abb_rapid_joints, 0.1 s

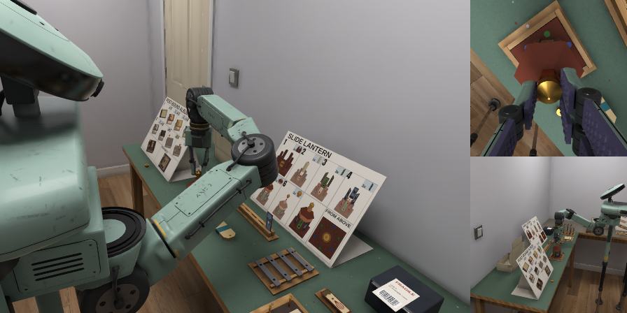R joints -8 114 -84 85 -66 97 35, 543 436 981, 0 0 -100, 87 -49 0, 22. Torso joints 601. Base. Camera 224 -448 1438, 42 82 -39, 90 -43 6
MoveAbsJ [-7.9,113.8,-84.2,85.0,-66.5,97.5,35.1], vmax, fine, tool0;
g_MoveTo 21.8;
Set_torso [600.7];
Set_base [0.0,0.0,0.0];

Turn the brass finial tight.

MoveAbsJ [-8.1,113.9,-84.4,84.6,-66.3,97.4,63.3], vmax, fine, tool0;
g_MoveTo 12.0;
Set_base [0.1,0.0,0.0];
